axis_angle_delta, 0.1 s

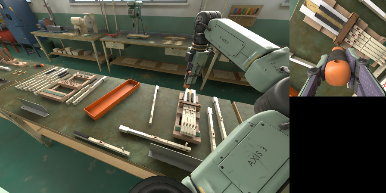R 776 -26 241, 0 0 -100, -83 -56 0, 31. Base. Camera 235 29 539, 71 26 -66, 34 -94 0

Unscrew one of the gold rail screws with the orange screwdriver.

position: 0.2 0.1 -0.2; rotation: 0.01 0.00 1.00 31.5; gripper: 2.1
base: 0.0 0.0 0.0
